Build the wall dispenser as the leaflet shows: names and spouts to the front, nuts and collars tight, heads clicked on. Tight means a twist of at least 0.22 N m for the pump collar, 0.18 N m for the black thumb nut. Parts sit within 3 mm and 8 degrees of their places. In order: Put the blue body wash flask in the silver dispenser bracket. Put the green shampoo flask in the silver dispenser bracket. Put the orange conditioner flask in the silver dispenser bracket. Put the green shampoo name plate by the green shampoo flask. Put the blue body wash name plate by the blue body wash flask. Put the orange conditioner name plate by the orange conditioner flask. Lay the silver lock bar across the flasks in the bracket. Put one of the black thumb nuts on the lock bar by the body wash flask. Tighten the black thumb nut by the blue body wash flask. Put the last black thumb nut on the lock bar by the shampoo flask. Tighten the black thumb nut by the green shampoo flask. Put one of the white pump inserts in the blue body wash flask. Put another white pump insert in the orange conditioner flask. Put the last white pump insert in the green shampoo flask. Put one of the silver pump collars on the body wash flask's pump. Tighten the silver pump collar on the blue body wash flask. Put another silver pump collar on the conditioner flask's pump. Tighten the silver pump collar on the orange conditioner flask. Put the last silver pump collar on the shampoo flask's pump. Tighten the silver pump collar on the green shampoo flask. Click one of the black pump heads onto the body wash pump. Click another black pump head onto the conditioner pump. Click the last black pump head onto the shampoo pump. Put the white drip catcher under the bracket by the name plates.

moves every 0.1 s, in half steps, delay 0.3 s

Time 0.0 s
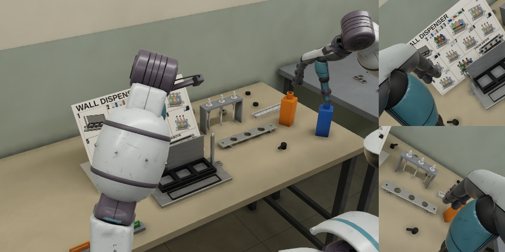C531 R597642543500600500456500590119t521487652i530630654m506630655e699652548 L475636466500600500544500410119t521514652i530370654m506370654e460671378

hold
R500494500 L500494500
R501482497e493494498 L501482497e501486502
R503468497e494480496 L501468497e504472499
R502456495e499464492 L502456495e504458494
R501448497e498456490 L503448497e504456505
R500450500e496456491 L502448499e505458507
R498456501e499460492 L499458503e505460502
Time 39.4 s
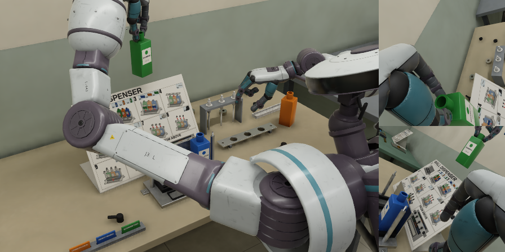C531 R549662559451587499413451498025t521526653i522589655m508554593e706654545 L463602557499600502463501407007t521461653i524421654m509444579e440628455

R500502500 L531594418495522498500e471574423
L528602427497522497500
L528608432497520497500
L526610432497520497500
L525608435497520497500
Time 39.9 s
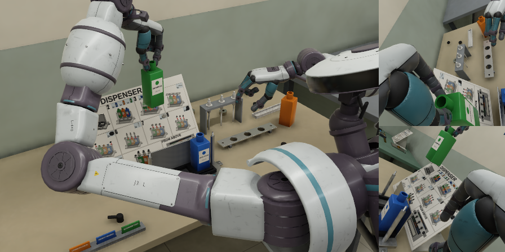C531 R549662559451587499413451498025t521526653i522589655m508554593e706653544 L472621532499600502445501416007t521461653i524421654m509444579e431644434

L521606449497516497500
L514602465497512499500e495540431
L508594482e498532443
L502582495t503487496e501528459
L500574500e504524471
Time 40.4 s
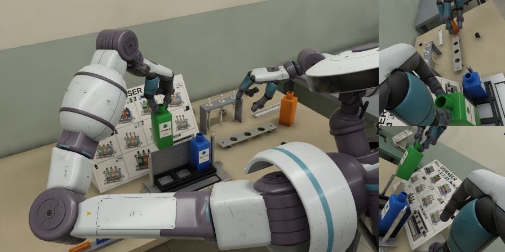C531 R549662559451587499413451498025t521526653i522589655m508554593e706654545 L478649517499600501433500426007t521461653i524421654m509444579e429659413

L499572503e504524471
L499560503
L498544501
L500524500
hold
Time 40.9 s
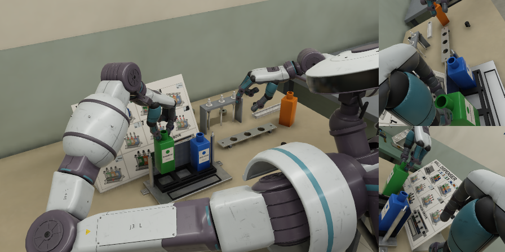C531 R549662559451587499413451498025t521526653i522589655m508554593e706653545 L478669516500600500432500427007t522461653i524421654m509444579e430666405

hold
hold
L500502500
L499508498499500498500
L497510497501498497500
L497510497501498497500
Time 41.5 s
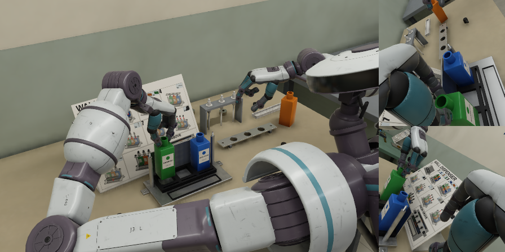C531 R549662559452587499413452498025t521526653i522589655m508554593e706654545 L478672516500600500432500427007t522461653i524421654m509444579e430667403

L499510496
L499512498
L500512500
L500512500500498500500
L500510500
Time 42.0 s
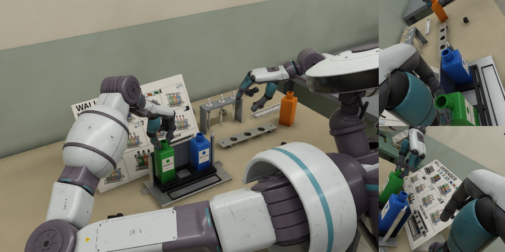C531 R549662559452587499413452498025t521526653i522589655m508554593e706654545 L478675516502600501433501426007t522461653i524421654m509444579e430668400

L500510500
L500512500
L500510500
L500506500
hold
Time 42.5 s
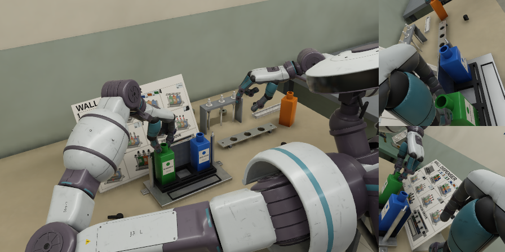C531 R549662559452587499413452498025t521526653i522589655m508554593e706654545 L478678516502600501433501425007t522461653i524421654m509444579e430669399

hold
R511500513501500497500i500501500 Lt501489497i501511497
R524502529502500493500t500499500 L500502500t501495499i501505499
R537504548500498489500 Lt500501500i501500500
R549506563501496487500 Li500499500
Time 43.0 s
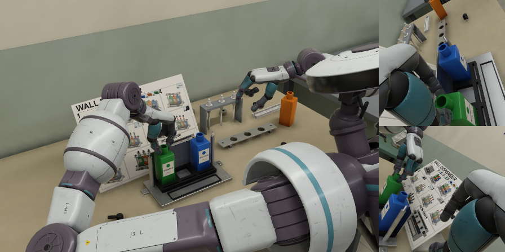C531 R550662560452588500412452498025t521526653i522589655m508554593e706653544 L478679516502600501433502426007t522461653i523421654m509444579e430669399

R561506575501496485500
R568506583501496480500e507486497 Lt500501500i499499500
R570508589501496480500e503484501 Lt500502500i500498500
R570506589501496480500e496484506 L498496501t500507500i499494500m500501502
R570508589500496478500e489486511 L500482500t500510500i499491500m500501507
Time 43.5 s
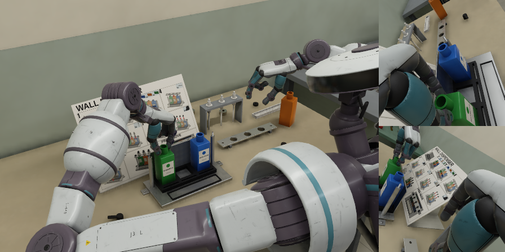C531 R565664578464593500407464495026t521525653i522590655m508554593e709652543 L478679516502600501433501426010t522463653i523419655m509444579e430669399

R570506589502496478500e485486512 L499462496502500499500i499494500m500500507
R572508588502496478500e482490513 L487446482506494498500m500500508
R569508587502496478500e475486518 L474438465511486496500m500500507
R561506575501496480500e473488519 L466442449517482494500m500500506
R553504566502498482500e478488515 L460450440521480492500m500500503
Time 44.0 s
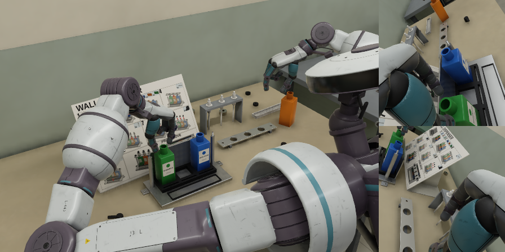C531 R585666602480598500402480491026t521525653i522590655m508554593e706649545 L477672514502600503435503424024t522472653i522411655m509445586e430666398

R545504556501498485500e478488515 L460460440521480492500m500500502e511412355
R533504541500498489500 L466474451517484494500e518402367
R523504532501500491500 L472486461513486495500e524386388
R519506527502500493500 L476492466511488496500
R517504523502498493500 L475490467511490494500
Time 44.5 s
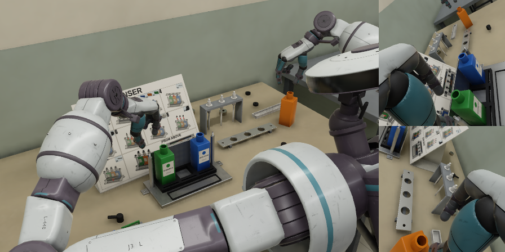C531 R599667618493600499401492488026t521525653i522590655m508554593e700646549 L467660501506598520449520416025t522473653i522411655m509446593e431647365

R517500521502498493500 L473492463512488493500e550376417
R517500521 L464502451514484492500e561396413
R514502520500500496500 L455512438518482491500e570420409
R513502517500500496500 L451518433519480488500
R505500509500500496500 L451522433518480487500
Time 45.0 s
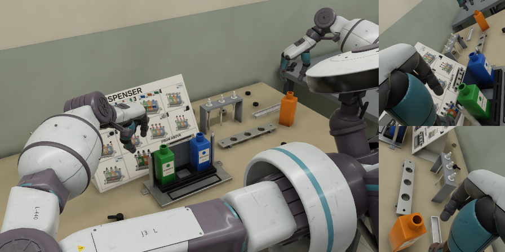C531 R604668625498600500401498487026t521525653i522590655m508554593e697645551 L460658491507595531461531413025t522473653i522411655m509446593e443614340

L453526439517482487500
L464522451514486491500e539534445
R500500500 L477516468509492495500e524540461
L490510485503496497500
hold
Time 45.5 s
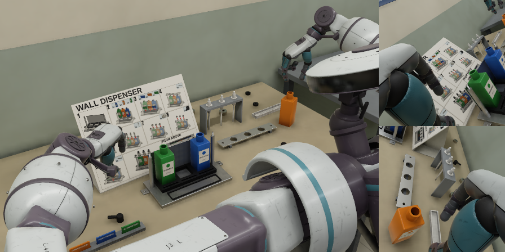C531 R606668627500600500401500487026t521525653i522590655m508554593e696644552 L449663475510587548480549415025t522473653i522411655m509446593e459613319

hold
hold
R493506488
R486514475
R483520468
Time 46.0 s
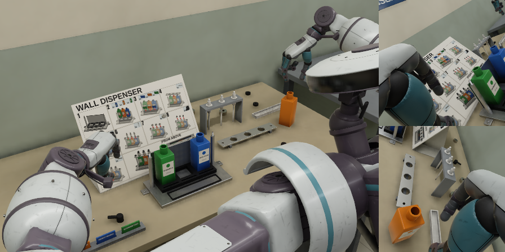C531 R606668627500600500401500487026t521525653i522590655m508554593e696644552 L447664474511587549482550415025t522473653i522411655m509446593e460616317

R482522468
R484522470501498502500
R485522472
R487524473
R488522479
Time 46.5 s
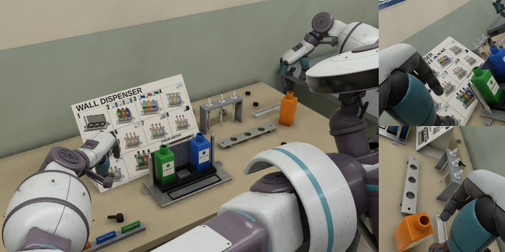C531 R601674619500600501401500486026t521525653i522590655m508554593e699647549 L447664473511587549482550415025t522473653i522411655m509446593e460616317

R492522484e509502495
R496522491
R499512496
R499506498
hold
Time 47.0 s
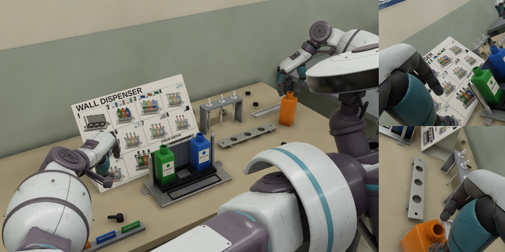C531 R599679614500600501401500486026t521525653i522590655m508554593e702649548 L447664473511587549482550415025t522473653i522411655m509446593e460616317

hold
Rt500502500i500497500
Rt500505500i500494500
Rt500505500
Rt500505500i501494500
Rt500504500i501494500
Rt500504500i501494500
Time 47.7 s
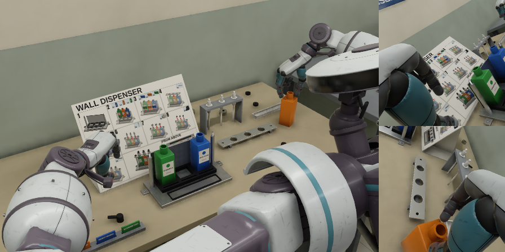C531 R599680614500600500401500486021t521528653i522586655m508554593e702649548 L447664473511587549482550415025t522473653i522411655m509446593e460616317

Rt500504500i501494500
Rt500504500i501494500
Rt500504500i500494500
Rt500502499i500497499
Rt501508498i501493497m500500497
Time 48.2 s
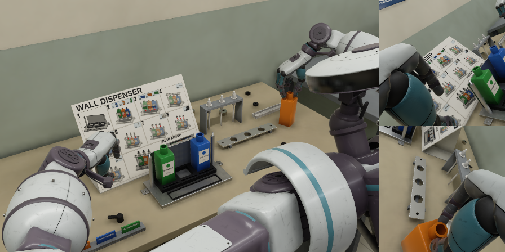C531 R599680614500600500401500486011t522534653i524578655m508554593e702649547 L447664473511587549482550415025t522473653i522411655m509446593e460616317

Rt501513497i502488496m500499496
Rt501514496i502487496
Rt501514496i502487496m500500496
Rt502514496i502486496m500500496
Rt501509498i501491497m500500496
